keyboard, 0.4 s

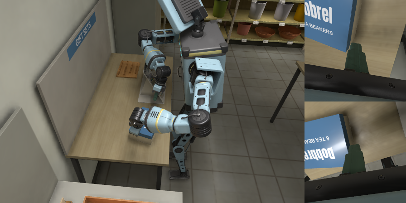R 38 1005 1140, -22 97 -11, 31 18 93, 0. L -66 1008 859, -5 94 35, -38 30 -87, 0. Base. Camera 1162, 1 67 74, 100 -2 0

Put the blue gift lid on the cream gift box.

R> d2 r33 w7 L> a3 r34 s8
